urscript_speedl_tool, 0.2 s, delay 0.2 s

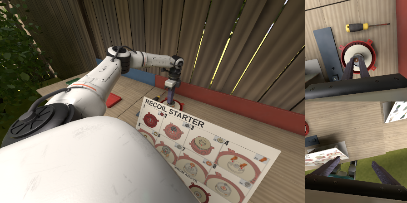R 363 155 7, 0 100 0, 59 0 -81, 128. L 120 439 550, -3 100 -1, 58 2 82, 19. Base. Head 54 39. Camera 519, 0 63 77, 100 0 0

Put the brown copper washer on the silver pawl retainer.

speedl(in_tool([0.000, 0.000, 0.000, 0.00, 0.00, 0.00]), a=5) # right
rq_move(0) # right
speedl(in_tool([-0.007, 0.004, 0.009, 0.00, 0.00, 0.00]), a=5) # left
rq_move(226) # left
set_base([0.000, 0.000, 0.00])
set_head([0.00, 0.00])
